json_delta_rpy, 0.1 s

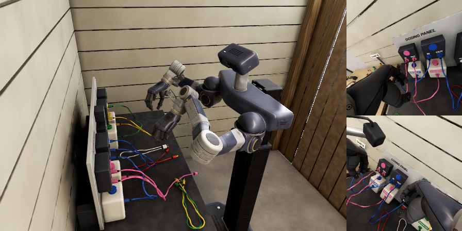R 425 -141 406, 17 22 -96, 95 23 22, 24, tips 15 27 124, 24 66 126, 6 66 125, -10 40 66, -21 39 60. L 438 67 358, 12 -12 -99, -86 -50 -4, 23, tips 15 -28 124, 23 -66 126, 6 -66 125, -10 -40 66, -21 -39 59. Base. Camera 620 962 1014, -22 -83 -51, -97 25 2

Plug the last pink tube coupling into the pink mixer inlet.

{"right": {"position": {"x": 1.1, "y": 1.7, "z": -0.2}}, "left": {"position": {"x": 0.9, "y": 1.4, "z": -0.4}}, "base": {"forward": -2.8, "left": -3.2, "turn_left": 0.0}}
